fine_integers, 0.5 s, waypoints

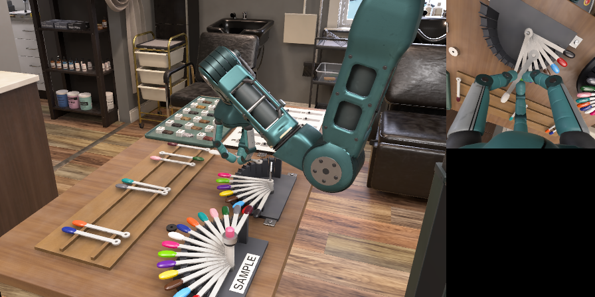R 324 -187 999, -2 -10 -99, 27 96 -10, 9, tips 0 -15 152, 10 6 151, -10 6 150. Base. Camera 208 641 1401, 16 -90 -42, -98 -18 0
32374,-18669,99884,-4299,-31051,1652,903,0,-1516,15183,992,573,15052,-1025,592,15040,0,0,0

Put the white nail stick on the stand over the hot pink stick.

29655,-20376,99518,-4315,-30876,1762,0,0,-625,14790,792,-27,14852,-930,95,14844,8,1,1
